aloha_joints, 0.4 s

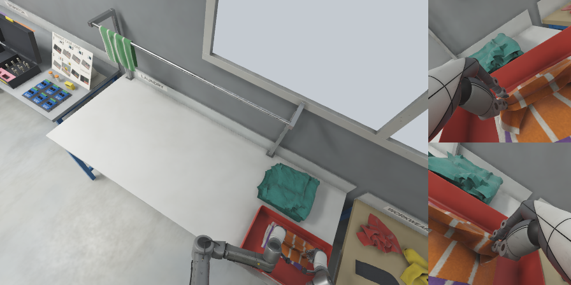R joints 39 36 -50 109 13 -73 68, 691 -121 100, 20 11 -97, 98 1 20, 0, tips 17 43 134, 27 55 136, 4 53 135, -11 49 131. L joints 48 35 -63 106 12 -75 81, 689 65 96, 20 -10 -97, -98 -2 -20, 0, tips 18 -44 133, 26 -55 136, 2 -53 134, -12 -49 131. Torso joints 732. Base. Camera 203 376 1461, 50 20 -84, 52 -85 11
[0.839, 0.611, -1.097, 1.857, 0.208, -1.317, 1.415, 0.00, 0.018, -0.044, 0.133, 0.026, -0.055, 0.136, 0.002, -0.053, 0.134, -0.012, -0.049, 0.131, 0.683, 0.633, -0.873, 1.897, 0.223, -1.277, 1.179, 0.00, 0.017, 0.043, 0.134, 0.027, 0.055, 0.136, 0.004, 0.053, 0.135, -0.011, 0.049, 0.131, 0.732, 0.000, 0.000, 0.000]

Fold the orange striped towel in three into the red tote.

[0.787, 0.613, -1.111, 1.913, 0.175, -1.349, 1.434, 0.00, 0.022, -0.082, 0.111, 0.018, -0.029, 0.123, 0.005, -0.042, 0.128, -0.012, -0.052, 0.131, 0.624, 0.638, -0.888, 1.952, 0.187, -1.300, 1.195, 0.00, 0.023, 0.084, 0.111, 0.018, 0.029, 0.122, 0.005, 0.041, 0.128, -0.011, 0.052, 0.132, 0.732, 0.000, 0.000, 0.000]
